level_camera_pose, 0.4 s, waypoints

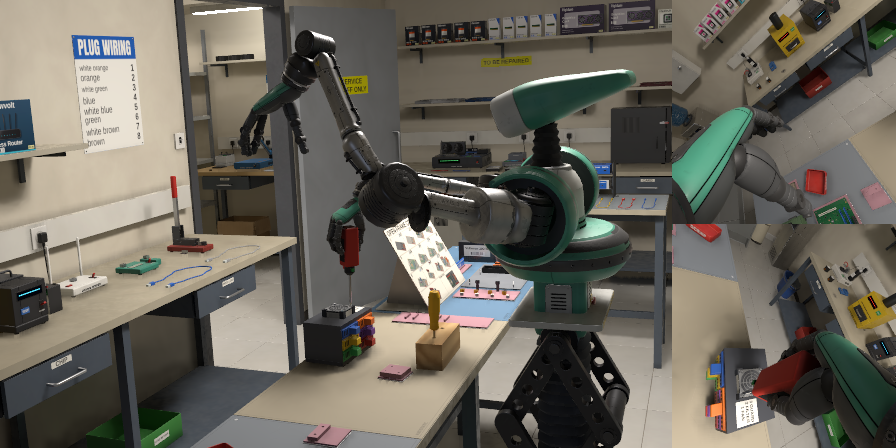R 10 463 2199, 0 100 3, -90 1 -44, 35, tips 15 21 124, 22 71 125, 5 72 125, -12 64 122, -28 67 109. L -125 138 1665, 0 100 0, 92 0 -40, 96, tips 15 12 123, 21 -106 124, 4 -106 125, -13 -107 122, -28 -104 102. Base. Camera 763, -1 18 98, 100 6 0
R502616800500600503410501456035t500500500i500500500m500500500r500500500l500500500 L469535666500600500592500460096t500500500i500500500m500500500r500500500l500500500 B500500500

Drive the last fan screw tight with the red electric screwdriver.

R503617800501600503409502458020t508555471i498465485m499480493r501498499
